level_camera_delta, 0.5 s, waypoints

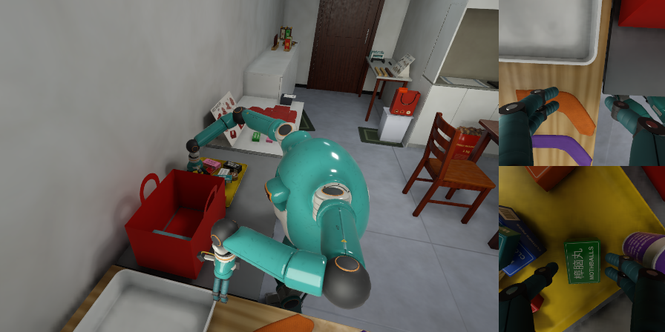R -276 936 1191, 0 100 0, -84 0 -55, 69, tips 0 -44 146, 12 42 146, -12 42 146. L -49 755 455, -1 100 0, 25 0 97, 68, tips 0 43 146, 12 -42 147, -12 -42 147. Base. Camera 986, 2 57 82, 100 -3 0

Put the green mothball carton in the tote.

R500525499500499500495t500504499i500496500m500496500 L500500500500500500501t500501500i500500500 B500500500
